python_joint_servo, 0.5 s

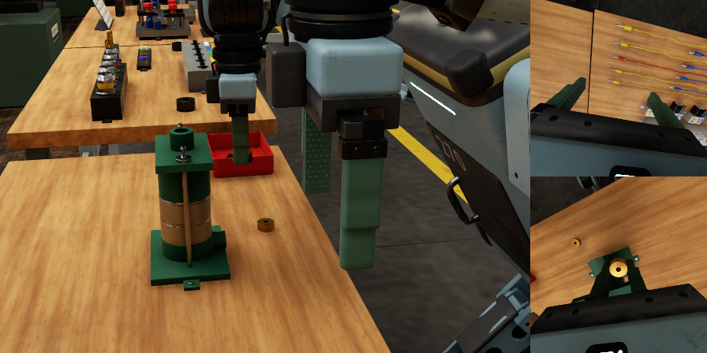R joints 138 22 -90 105 -72 92 -88, 437 -45 194, -1 1 -100, 13 99 0, 29. L joints 20 119 30 96 121 -102 20, 420 458 327, 0 0 -100, 0 100 0, 110. Torso joints 357. Base. Camera 520 867 516, -12 -92 -37, -99 13 -1
right.servo_j([2.406, 0.380, -1.569, 1.839, -1.260, 1.602, -1.542])
right.gripper.move(0.029)
left.servo_j([0.342, 2.078, 0.525, 1.679, 2.110, -1.784, 0.353])
left.gripper.move(0.110)
torso.move(0.357)
base.move(0.000, 0.000, 0.000)

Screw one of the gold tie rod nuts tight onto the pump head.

right.servo_j([2.429, 0.272, -1.479, 1.437, -1.274, 1.783, -2.426])
right.gripper.move(0.020)
left.servo_j([0.344, 2.079, 0.526, 1.679, 2.111, -1.786, 0.353])
